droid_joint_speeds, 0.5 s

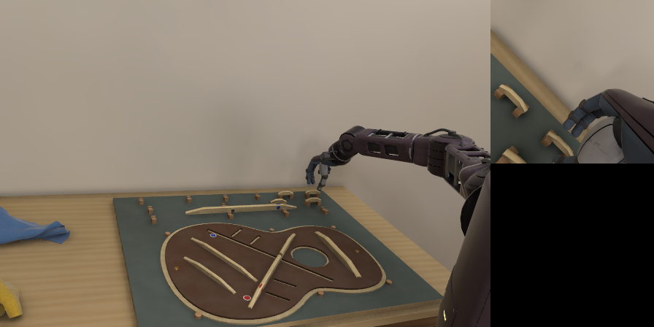R joints 60 81 -72 58 76 -40 25, 453 -652 62, 4 -3 -100, 76 -64 5, 29, tips 13 18 104, 20 60 105, 6 61 105, -8 34 55, -17 33 50. Torso joints 708. Base. Camera 206 566 558, 34 -87 -35, -91 -40 13

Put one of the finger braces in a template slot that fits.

[0.17, -0.14, -0.20, -0.28, 0.04, 0.01, 0.00, 0.64, 0.000, 0.000, 0.000, 0.000, 0.000, 0.000, 0.000, 0.000, 0.000, 0.000, 0.000, 0.000, 0.000, 0.000, 0.000, 0.001, 0.000, 0.000, 0.000]
